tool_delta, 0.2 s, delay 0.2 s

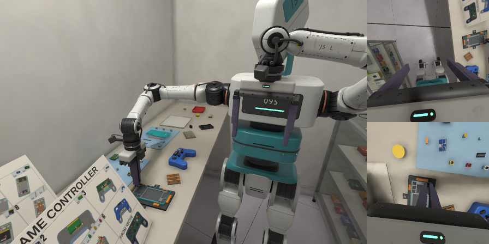R -207 564 702, 0 100 0, 32 0 95, 7. L 216 263 521, 0 100 0, -91 0 41, 128. Base. Camera 611, 0 38 92, 100 1 0

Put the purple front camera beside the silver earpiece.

R500500510500500500501
